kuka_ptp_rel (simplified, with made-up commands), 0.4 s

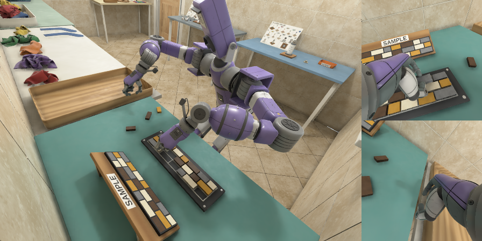R joints 131 65 -90 125 -117 75 -116, 517 -211 53, 0 0 -100, 100 1 0, 15, tips 17 26 106, 17 68 107, 7 44 74, -10 40 66. L joints 126 66 -88 118 69 -63 78, 545 190 51, 0 -39 -92, -97 -21 9, 8, tips 18 -30 107, 18 -62 109, 7 -44 63, -10 -43 56. Torso joints 296. Base. Camera 805 610 605, -47 -60 -64, -83 55 10

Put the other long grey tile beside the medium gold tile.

R: PTP_REL {A1 0.03, A2 -0.03, A3 0.01, A4 0.07, A5 -0.01, A6 0.07, A7 0.07}
R: GRIP(15.6)
L: PTP_REL {A1 -2.02, A2 5.63, A3 0.13, A4 0.59, A5 4.12, A6 4.01, A7 -9.70}
L: GRIP(0.0)
L: SET_thumb({thumb_x -0.9, thumb_y 1.0, thumb_z 0.1})
L: SET_middle({middle_x 0.0, middle_y -1.0, middle_z -0.9})
